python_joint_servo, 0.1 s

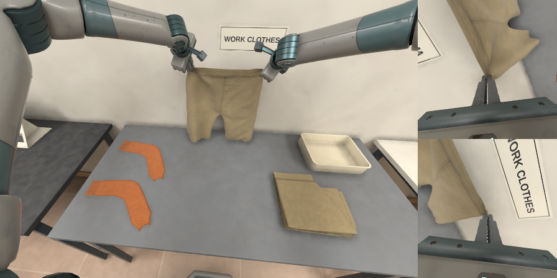R joints 120 24 -131 88 -125 43 -150, 883 -172 1261, 83 0 -56, 48 -51 72, 3. L joints 118 23 -124 81 74 -48 -37, 882 165 1261, 73 0 -68, -66 29 -70, 4. Torso joints 831. Base. Head 6 45. Camera 139 8 1558, 70 7 -71, 10 -100 0
right.servo_j([2.094, 0.411, -2.283, 1.541, -2.179, 0.749, -2.613])
right.gripper.move(0.003)
left.servo_j([2.054, 0.396, -2.165, 1.406, 1.296, -0.831, -0.646])
left.gripper.move(0.004)
torso.move(0.831)
base.move(0.000, 0.000, 0.000)
head.move(0.099, 0.780)

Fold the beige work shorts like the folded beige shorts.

right.servo_j([2.086, 0.428, -2.289, 1.611, -2.208, 0.781, -2.571])
right.gripper.move(0.005)
left.servo_j([2.026, 0.435, -2.139, 1.506, 1.187, -0.874, -0.524])
left.gripper.move(0.006)
